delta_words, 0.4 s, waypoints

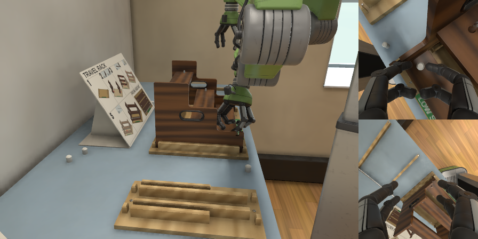R 230 163 1293, 0 100 0, 65 0 -76, 82, tips 18 -49 146, 18 49 147, -18 49 147, -18 -49 147. L 177 387 846, -22 90 -37, -73 10 67, 25, tips 18 21 137, 18 -20 143, -18 -11 109, -18 11 108. Base. Camera 458, 0 38 93, 100 0 0

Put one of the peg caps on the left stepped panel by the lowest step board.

R up 1 near 1 tipaway 0 open 1t500499500i500500500m500500500r500499500 L up 12 away 8 tipaway 4 cw 22 tipright 15 open 4t500500500i500497502m500499500r500500500 B500500500
